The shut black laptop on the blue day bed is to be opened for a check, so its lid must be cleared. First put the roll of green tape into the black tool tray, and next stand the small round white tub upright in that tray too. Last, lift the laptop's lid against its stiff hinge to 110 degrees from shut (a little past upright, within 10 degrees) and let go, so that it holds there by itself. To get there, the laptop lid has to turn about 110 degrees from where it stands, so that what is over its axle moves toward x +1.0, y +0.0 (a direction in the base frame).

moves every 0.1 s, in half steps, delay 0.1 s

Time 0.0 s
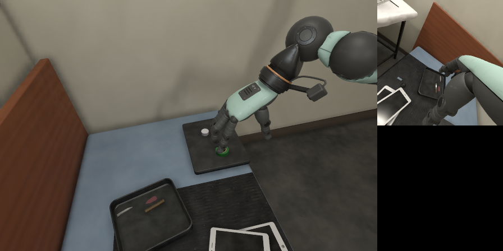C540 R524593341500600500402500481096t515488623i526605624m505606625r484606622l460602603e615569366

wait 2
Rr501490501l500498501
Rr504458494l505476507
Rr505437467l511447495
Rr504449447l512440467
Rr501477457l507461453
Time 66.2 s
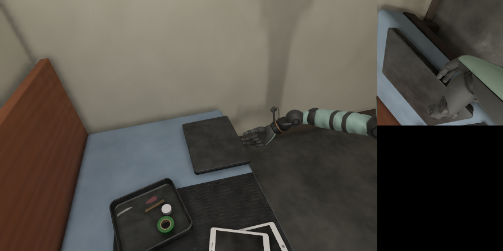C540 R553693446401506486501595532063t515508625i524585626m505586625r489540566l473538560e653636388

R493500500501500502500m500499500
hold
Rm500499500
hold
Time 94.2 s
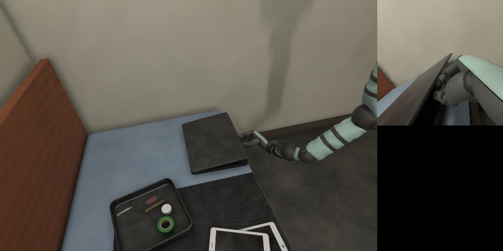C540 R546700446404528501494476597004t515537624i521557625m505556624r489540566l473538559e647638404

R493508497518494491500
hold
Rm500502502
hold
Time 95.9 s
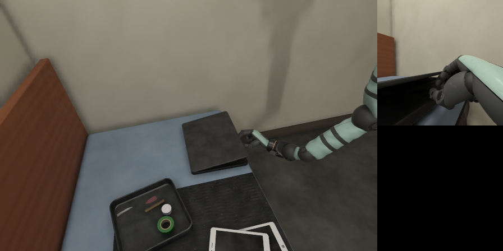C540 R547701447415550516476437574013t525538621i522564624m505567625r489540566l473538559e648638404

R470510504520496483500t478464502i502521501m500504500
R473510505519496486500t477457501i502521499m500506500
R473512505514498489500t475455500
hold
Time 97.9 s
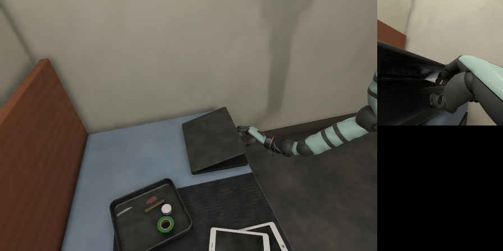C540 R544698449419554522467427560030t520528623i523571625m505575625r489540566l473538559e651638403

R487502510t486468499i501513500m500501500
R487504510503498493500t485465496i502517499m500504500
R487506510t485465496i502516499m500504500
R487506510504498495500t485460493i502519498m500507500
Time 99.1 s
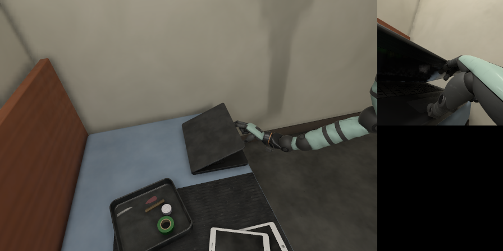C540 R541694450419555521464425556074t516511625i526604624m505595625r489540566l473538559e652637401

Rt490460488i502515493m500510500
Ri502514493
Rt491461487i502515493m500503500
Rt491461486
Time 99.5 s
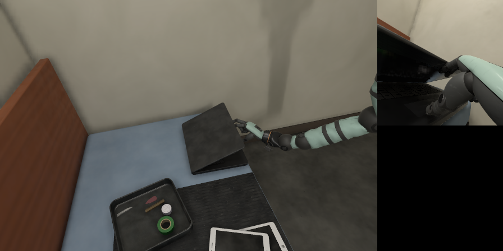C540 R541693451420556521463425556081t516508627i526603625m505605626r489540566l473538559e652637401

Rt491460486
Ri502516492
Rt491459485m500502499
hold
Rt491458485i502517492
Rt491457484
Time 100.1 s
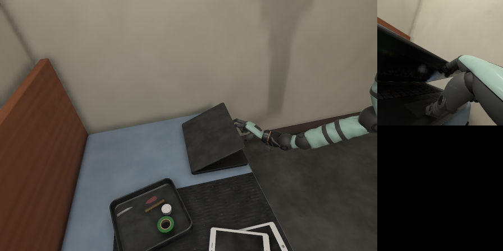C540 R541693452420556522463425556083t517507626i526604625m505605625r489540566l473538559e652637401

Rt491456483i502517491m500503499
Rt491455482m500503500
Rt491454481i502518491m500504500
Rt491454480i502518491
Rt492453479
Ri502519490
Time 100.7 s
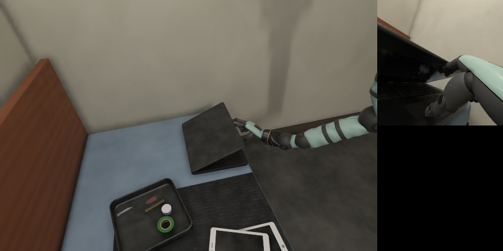C540 R540693452420556522463425555086t516505627i526604625m505607626r489540566l473538559e652637401

R498502497500500500500m500501499
R498504497502500499500
R500512496m500500499
R501518495504498500500i502520490m500499500
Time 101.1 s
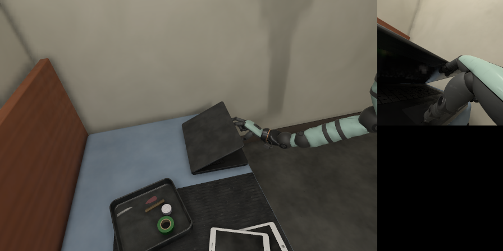C540 R540691452420556522463426556094t516497626i526604625m505608625r489540566l473538559e653637400

Rt493462480
Rm500499501
Ri502521489
hold
Rt499491498i500503499
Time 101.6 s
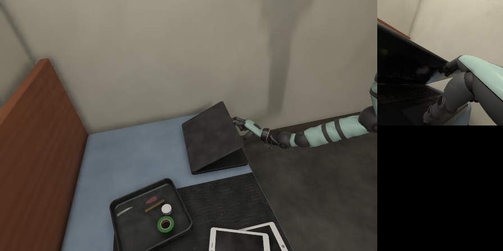C540 R540691452420556522463425555094t516496625i526604625m505607626r489540566l473538559e653637400

Rt499486495i501508496m500503498r500500504l500500501
Rt499478491i502518490m500511493r500505521l500499512
Rt499468485i503524484m500520487r498537545l498515536
Rt498463482i503522484m500520485r494576538l489555542
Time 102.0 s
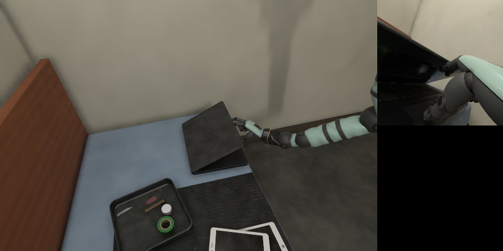C540 R540692452420556521462425555095t517499625i526608623m505610623r489540573l473537562e653637400

Rm500515489r493581516l482586509
Rt496460479i502516488m500509493r495552495l485572485
Rt496458474i502516488m500508493r498524489
Rt496455468i502519485m500504496r499511493
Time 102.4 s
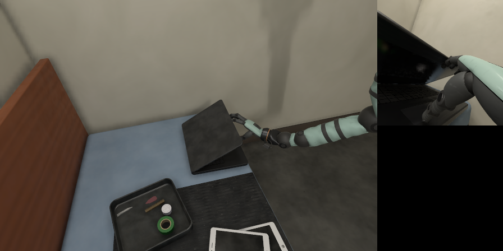C540 R539691453420555522463425555096t518496625i527616616m505630609r482624608l456621587e652637400

Rt496451463i503522482l499502497
Rt495450458i503524479
Rt493454459i503523479
Rt492459460i503522480
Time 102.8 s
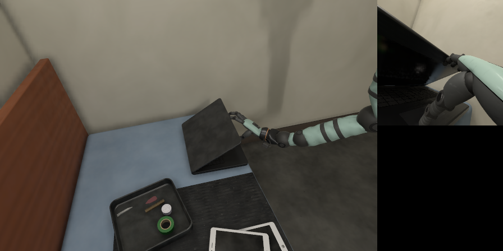C540 R538690453419555522464425555096t522481618i528625608m505633605r481633602l455625582e652637400

Rt490464463i502520481
Rt489469465i502518483
Rt488471467
Rt488472467i502515486
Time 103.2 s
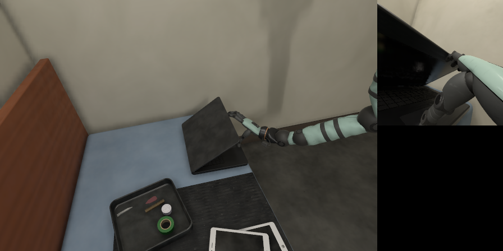C540 R537689453420556520463427557096t523471612i529633602m505633605r481633602l455625581e653637400

Rt487473468i502514487
Rt486474468i502513488
Rt485475469i501512489
Rt484476469
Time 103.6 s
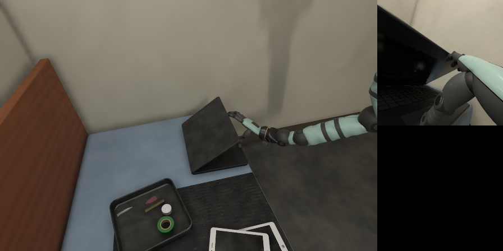C540 R538689453420557520463428558096t523468611i529635602m505633605r481633602l455625581e653637400

Rt483476469i501511489
Rt483477469i501511489
Rt482477469i501510490
Rt481477469
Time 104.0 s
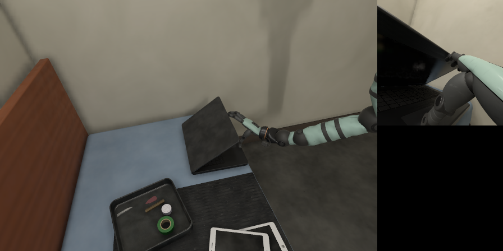C540 R538689453420557520463428559096t521467610i529635602m505633605r481633602l455625581e654637400

Rt481477469i501510491
Rt481477469i501509491
Rt482477469i501509492
Rt482477469
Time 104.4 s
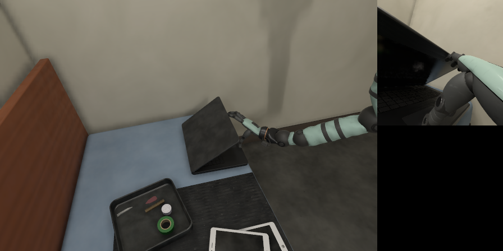C540 R537689453420556520464428559096t519467610i529635603m505633605r481633602l455625581e654637400

Rt483478470i501509492
Rt483479470i501508492
R513534490518494499500t483479470
R509532492520490498500t483479470i501508493
R504530491521488499500t482480471i501508493
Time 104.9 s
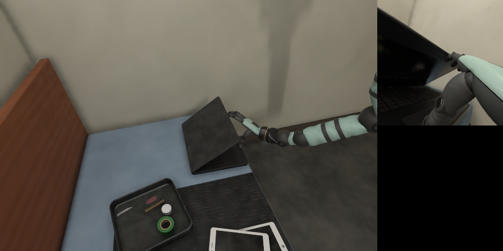C540 R537689453420556520464428559096t519465609i529634603m505633605r481633602l455625581e653637400

R499528491523488500500t483481472i501507494
R493524492525488499500t483483473i501506495
R489520493526488501500t482483473i501505495
R485520495526488501500t482483474i501505496
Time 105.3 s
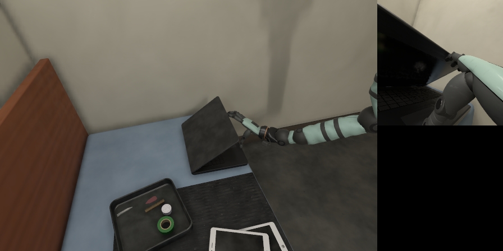C540 R537689453420556519462427556096t519461606i529635603m505633605r481633602l455625581e652637400

R482518497527486502500t482483474
R479516496530486503500t482484474i501506495
R477514500530488503500t482484474
R474514499530488503500t482484474
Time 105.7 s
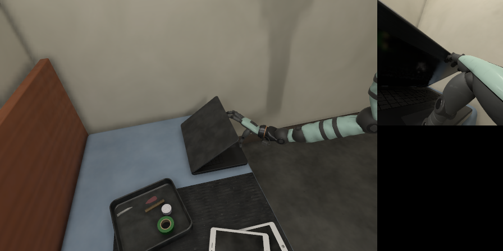C540 R536689453419556517459425551096t519461606i529631606m505633605r481633602l455625581e650638400

R471512502529486506500t482484475i501509492
R469510503530486507500t482484475
R468510505530488507500t481484475i501510491
R470510504529490508500t481484475i501511490
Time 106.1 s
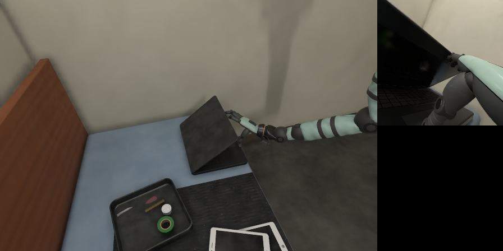C540 R534688453419557516455423546096t520461606i529630606m505633605r481633602l455625581e647638401

Rt481484476
Ri501512489
Rt482485476i501513489
Ri502514488
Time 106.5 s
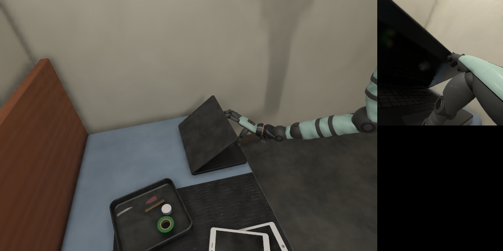C540 R533688454419557516454422543096t519461606i529629606m505633605r481633602l455625581e647638402

hold
Ri502514487
Rt483485477i502515487
hold
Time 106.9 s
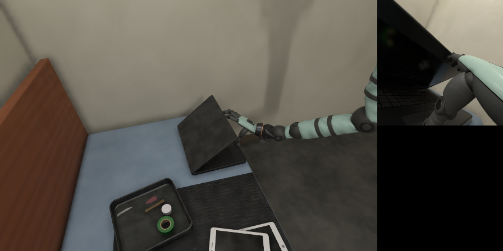C540 R532688454419557516454422543096t518461606i529629606m505633605r481633602l455625581e646638402

Ri502515486
Ri502515485
Ri502516485
Ri502516485
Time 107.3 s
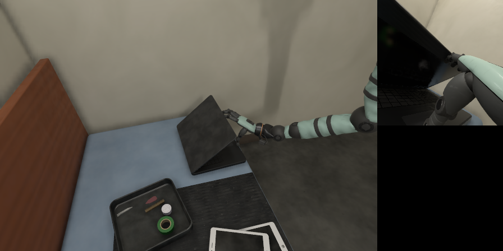C540 R532688454419557517454422542096t517461606i529630606m505633605r481633602l455625581e646638402

Rt484485478i502516485
Rt487488484i501513489m500499501r500498501l500500501
R496514493t496498497i501505497r500497502l500498503
R503514489t498507505i500499501m500498501r501495504l501496506
R511512487t498516510i500493504m500495502
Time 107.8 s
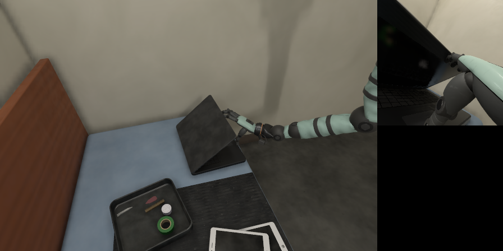C540 R531688455419557517454422542096t516462606i529631606m505633606r481631603l455625582e646638402

R512510486t497525514i499486508m500491505r501495505l501496505
R508506490t497524513i499485509m500490506
R502498496t498520510i500489507m500492506r501495505l501496505
R503486493506498506500i500494504m500495504
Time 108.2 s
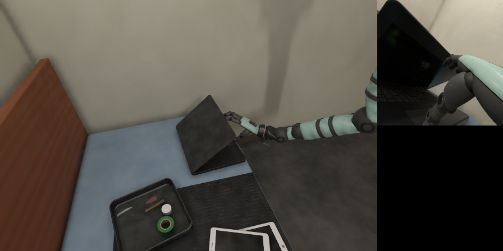C540 R534688452418554518454419536096t515483619i527618613m505624610r482626608l456620589e647638401

R509484488505496504500t500509503i500495503m500496503r501495504l501496504
R511490484504494502500t500478491i501509497m500504500r500498501l500499501
R508496486503494501500t500481493i501506499m500501502r500497502l501497502
R507500484503494501500t501485494i500503500m500499503r500496503l501496503
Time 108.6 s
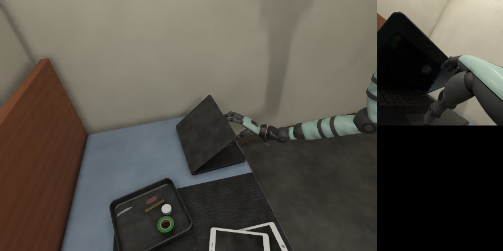C540 R536685450416551517455416532096t515484621i527617616m505621614r482621613l457616593e649638399

R506504480503494501500i500497503l501496503
R503506477504494500500t500502500i500496503m500495504r501495503l501496504
R497504476505492501500t500504501i500496503m500495503r500496502
R492504475505492501500i499495503m500495503r501495503l501496503
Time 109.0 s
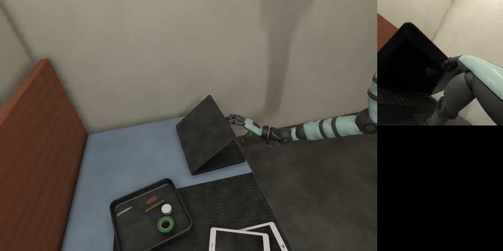C540 R537686446415551515454416528096t515477618i527616618m505618618r483617616l458611596e649638399

R491504473504492500500t500504502i499495503m500495503r500496503l501496503
R491504470504490500500t500504502i499495503m500496503r500496503l501496503
R493504469504490500500t500503502i500496503m500496503r500496502l501496503
R492504472504490500500t500504503i499495503m500495503r501495502l501495503
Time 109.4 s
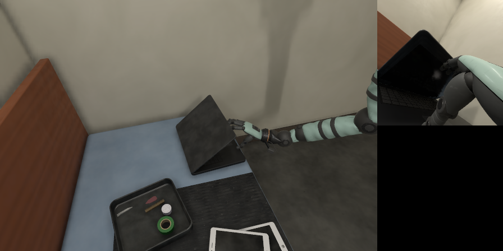C540 R535687440414550512453415522096t515482620i526611622m505612622r483611619l459607600e648638400

R491504470505490501500m500495502r500496502
R491504470505490501500t500505502i499495502m500494501r500496501l501497502
R491504470505490501500t500505502i500498501m500499500r500496501l501498501
R494506471504490500500t500514504i500493502m500497501r500495500l501497502
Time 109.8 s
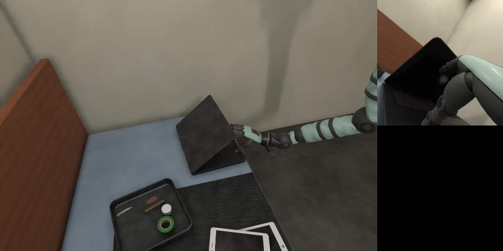C540 R533687433413549508452414515096t515486622i526605624m505606625r484606622l460602603e647638401

R493506474506490499500t500501500i500498500m500497500r500498500l500501500
R492506472504490500500t500501500i500497500m500494500r500496500l500499500
R491506473504490500500t500501500i500501499m500495500r500496500l500498501
R490506476504490500500t500505500m500494500r500495500l501496502
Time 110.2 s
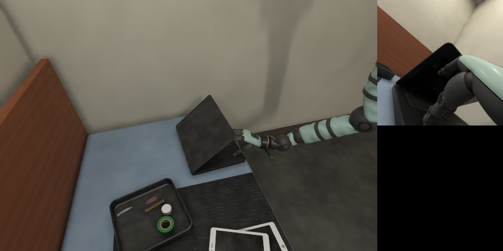C540 R531689426413549503451413507092t515492624i525596627m505601625r484601622l461598605e645638403

R491506477504492500500t500504500i500503498m500495500r500495500l501497502
R491506477505492501500i500500498m500495500r500495500l501496502
R491506477503492501500t500488496i500503499m500496500r500496500
R490504480503494501500t500489497i501508497m500495500r500495500
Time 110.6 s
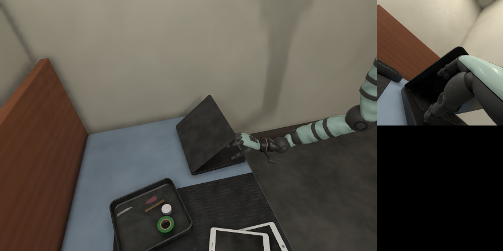C540 R529690421413549499451413500082t515498625i525595627m505595625r485594622l462594607e642638405

R491508482503494501500t500493499i501508498m500496500l501497501
R491512482502496499500t501499500m500495500r500495500l501496501
R488512484502496499500t502500500m500496500r500496500
R486512485t502501499m500495500r500495500l501496501
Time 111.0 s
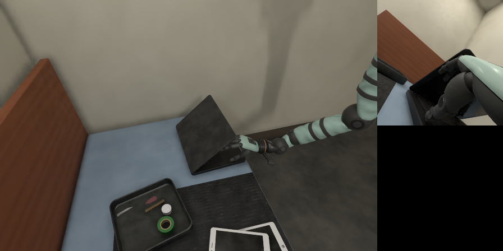C540 R528690418413549497451413497081t513500625i526601625m505590625r485590622l463590609e641638406

R484510489t501502499i500502500m500496500r500496500l501496501
R483508491t501504499m500495500r500495500l501494500
R482506494t500505499m500496500
R482504497t500502499m500495500r500495500l501496500
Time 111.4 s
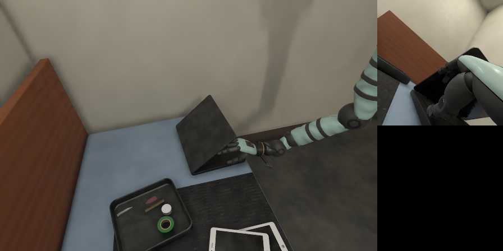C540 R525693415413550496451413496068t515509625i525600626m505583625r486583622l464583609e637638408

R482502497t500503500
R486502497t500504500i500501500m500499500r500505500l499505500
Rt501517498i500493501m500496499r500505500l499505500
Rt502529494i499486502m500492499l499503500
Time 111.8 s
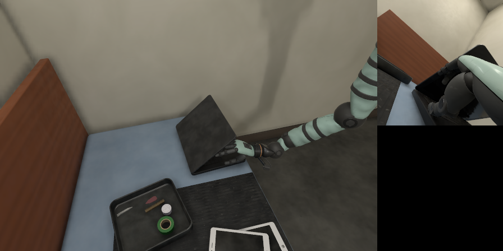C540 R522694415413549496451413496059t515514624i525597627m505580625r486583622l464584609e634638409

R497498502t502532491i499483500m500490498r500499500l500498500
Rt502521494i499486499m500494499r500495500l501495500
Rt498476505i500495497m500507501l501497500
Ri500500498l501497500
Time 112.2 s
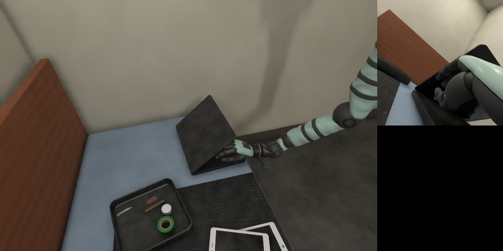C540 R522693415413549496451413496014t517546617i523578627m505570623r486582622l465582609e634638409

Rt498473505
Rr500499500
R498498501
R500494504498500501500m500502501
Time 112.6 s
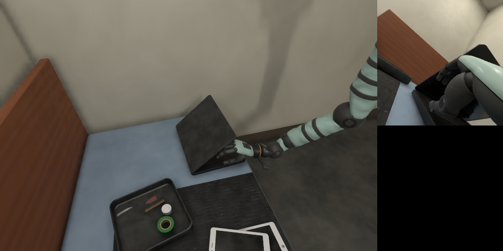C540 R522693415413549496451413496048t515516624i523579626m505578625r486580622l465580609e634638409

R500492507497500502500
Rm500503500
hold
hold
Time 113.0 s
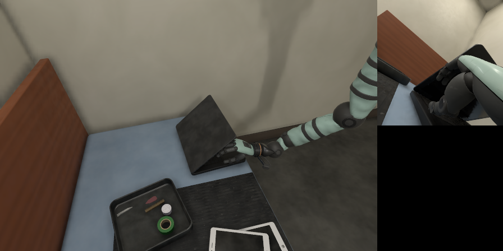C540 R522693416413548495452412497049t515515624i523579626m505578626r486580622l465580609e634638409

R497504502499498498500m500504500
R497510507499496498500
R495512508m500503500
R498510504m500499500
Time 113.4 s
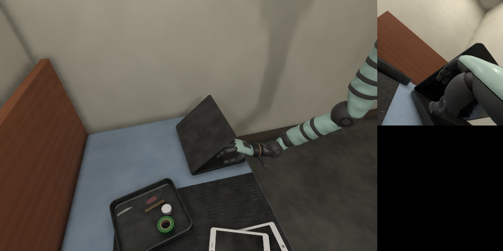C540 R522694416413548494452413497051t515515624i523579626m505581625r486580622l465580609e632637411

hold
Rm500498500
R502502499500498500500t500497501
Rt501496501
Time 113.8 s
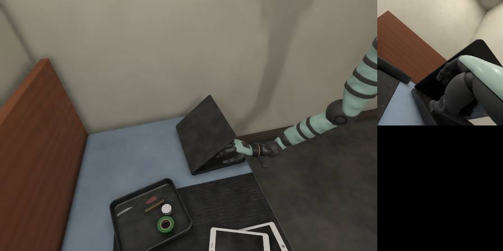C540 R522695417413549494451413497048t515517624i523579626m505580625r486580622l465580609e629637412

Rt501495501
Rt500494500
R501508497
R501514497t500493500
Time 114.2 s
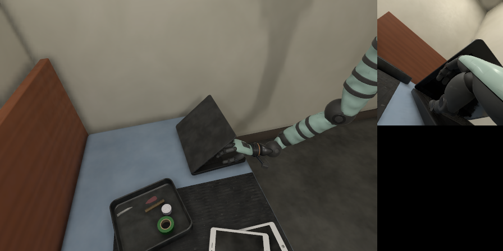C540 R522695417413549493452413497047t515517625i523579626m505580625r486580622l465580609e628637413

R499514498
R496514498t500487501
R495510496501500497500t499480501i500503500m500503500r500503500l499502500
R495506496t499480501i500499500m500499500r500499500l500499500
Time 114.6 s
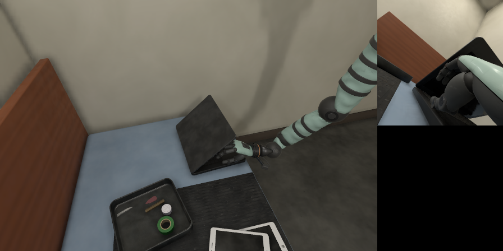C540 R522697417413549493451413497039t516526623i523579626m505580625r486580622l465580609e623635417

R498504492501500497500t497472500i500502500m500502500r500502500l500502500
R496502493501500497500t497474500i500497500m500497500r500497500l501497500
R495504491502502499500t497468499i500501500m500501500r500501500l500501500
R496508493501502497500t497470499i500499500m500499500r500499500l500499500
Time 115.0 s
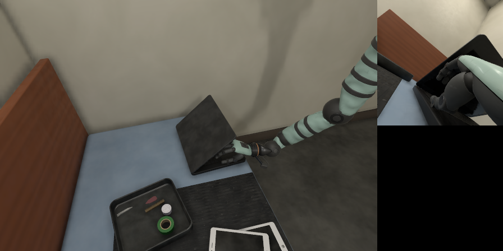C540 R521696417414551493449414497041t517525624i524580626m505580625r486580622l465581610e628636413

R496510493502500496500t497465498i500503500m500503500r500503500l499503500
R499514494t497465497i500503500m500503500r500503500l499503500
R497514495501500497500t497460495i501506500m500506500r499507500l499505500
R494514494t497462495i500503500r500503500
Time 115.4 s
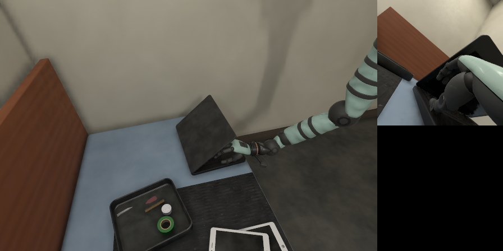C540 R520695417416553493447415496046t516521624i524582626m505581625r486582622l465582610e631637411

R491514494501500497500t497460495i501505500m500510500r500505500
R490514495502500496500t498462495m500512500
R487514494503500493500t499461495i501506500m500517499r499506500l499505499
R484514493t500453492i501513500m500526497r499512500l498511496
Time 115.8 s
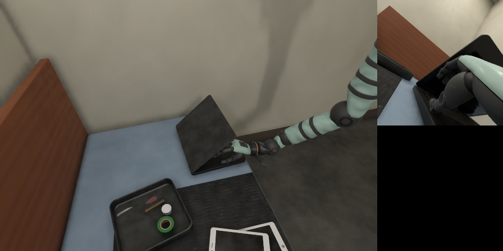C540 R520695417416554493446416497049t516521625i524587626m505582626r486588622l464586610e632637410

R481514493503498493500t500450491i501509501m500529496r499513500l497512495
R480516494503498493500t501448490i501509499m500528495
R477518493503500493500t501446488i501506499m500530492r499507500
R477516493501500495500t502444486m500527491l499506497
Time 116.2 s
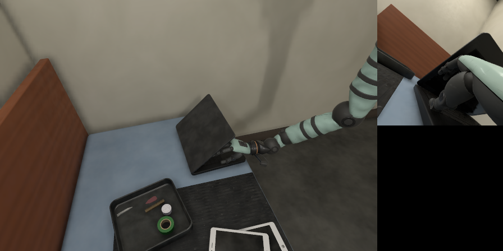C540 R520696417418557493443418496062t516521626i525599626m505597627r484601622l462595607e633637409

Rt502442485m500526491
R474514492502500499500t503440484m500526491
Rt503439483
Rt504438481m500527490
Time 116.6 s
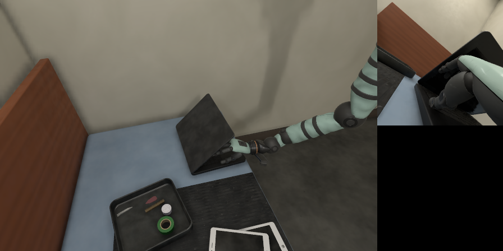C540 R520696417420559494441419496066t517522627i526604625m505601626r484605622l461599605e634638409

Rt504437481m500528490
Rt505437481
Rm500529489
Rt506438481m500529489
Rm500530489
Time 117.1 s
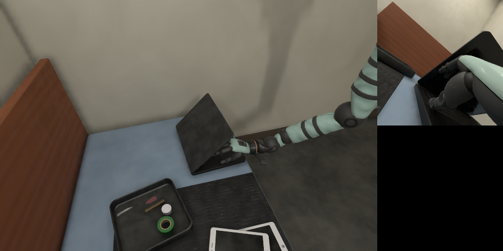C540 R519695417420559494441419495067t517521626i526604625m505601626r484605622l461599605e634638409

R479518492
Rt507438481m500530488
Rm500531488
hold
Rt507439481
hold
Rt507438481m500530488
Rm500531488
